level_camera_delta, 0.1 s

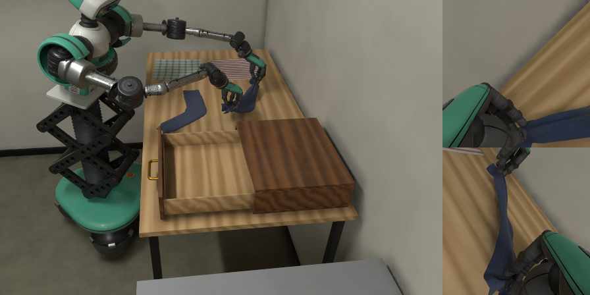R 63 897 1535, 2 100 0, 84 -1 54, 0, tips 15 35 124, 24 47 125, 5 48 126, -13 47 122, -28 49 109. L 195 898 1783, 0 100 1, -100 0 4, 0, tips 16 -39 125, 22 -53 126, 4 -50 125, -12 -47 122, -27 -49 110. Base. Camera 967, 1 59 81, 100 -2 0

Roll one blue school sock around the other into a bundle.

R480467494500498501500t502524491i495489495m500493496r500500500l500500500 L473465491500498501500t502476490i498513494m500506497r500499500l500500500 B500500500
